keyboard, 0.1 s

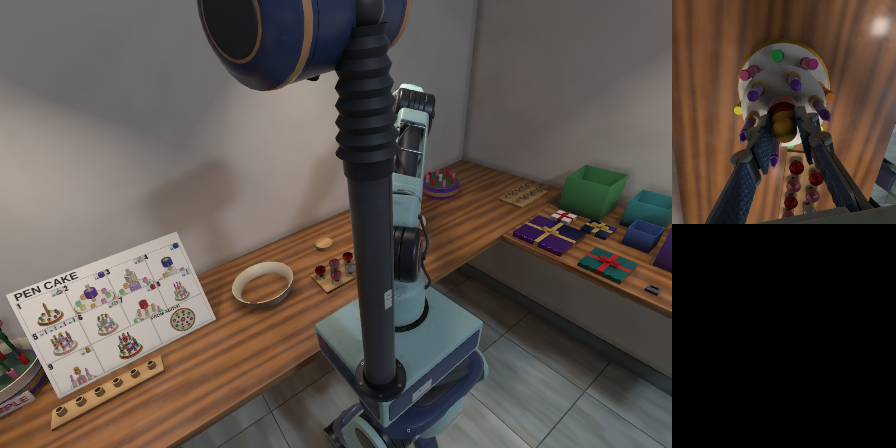R 190 547 1162, 3 100 1, 82 -2 -57, 28. Base. Camera 773, -6 53 85, 99 11 0

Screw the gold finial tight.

> e11 x12
